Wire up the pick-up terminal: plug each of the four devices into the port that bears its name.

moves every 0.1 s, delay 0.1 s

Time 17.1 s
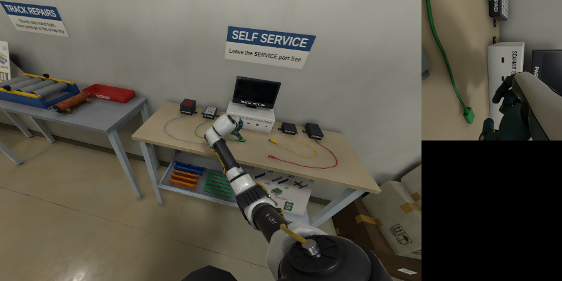C541 R549628409570570513485497599015t517526607i517568608m506544574r490540566l478539560e544618307 E465535

hold
R500498498
hold
hold
R503503499
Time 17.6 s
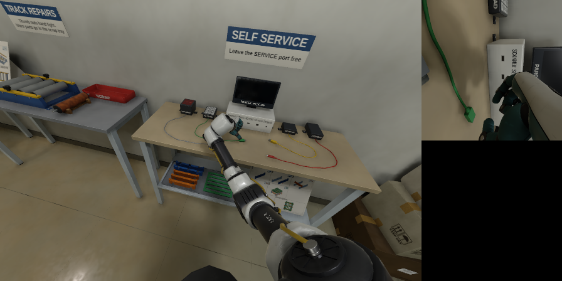C541 R549628408571570511488497599015t517526607i517568608m506544574r490540566l478539560e542617308 E465535

R508509499
R513517500
R515521500500501500500
R512520500
R506516499
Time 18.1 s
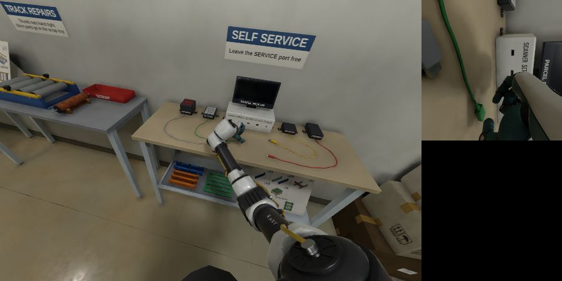C541 R554635409571570510489497599015t517526607i517568608m506544574r490540566l478539560e545618306 E465535

R501511498
R500507498
R500503499
hold
R500501499t501499500
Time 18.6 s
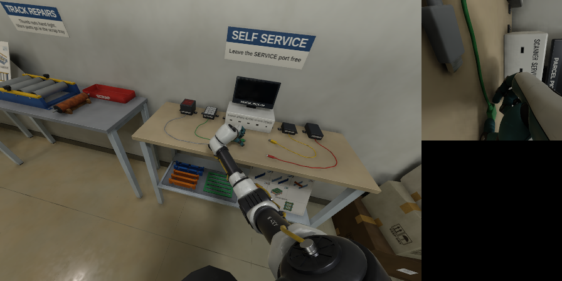C541 R555640409571570510489497599015t516526606i517568608m506544574r490540566l478539560e546619305 E465535

hold
Rt502499501
Rt502504501i501495500
R500499499
R500498499
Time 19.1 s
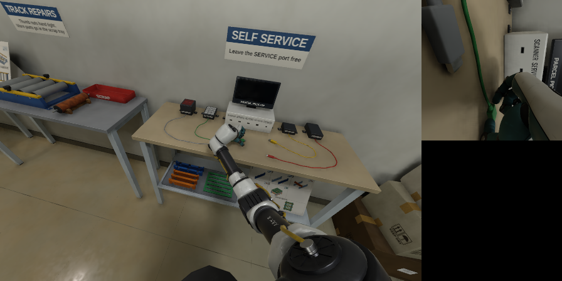C541 R555640409571570510489497599013t516527606i518566608m506544574r490540566l478539560e546619305 E465535

Rt501503500i500495500
R500498498
Rt501503500i500495500
Rt501500500i500499500
Rt501504498i501495497m500500498r500500498l501500498
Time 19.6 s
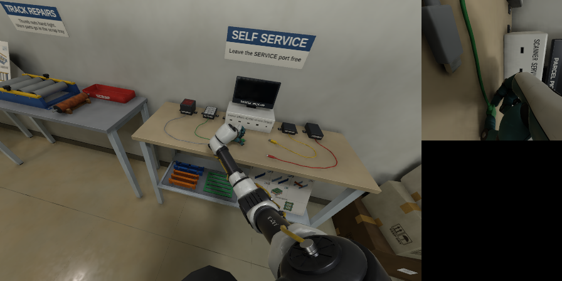C541 R555639409571570510489497599007t517530606i518561608m507544574r490540566l478539560e546619305 E465535

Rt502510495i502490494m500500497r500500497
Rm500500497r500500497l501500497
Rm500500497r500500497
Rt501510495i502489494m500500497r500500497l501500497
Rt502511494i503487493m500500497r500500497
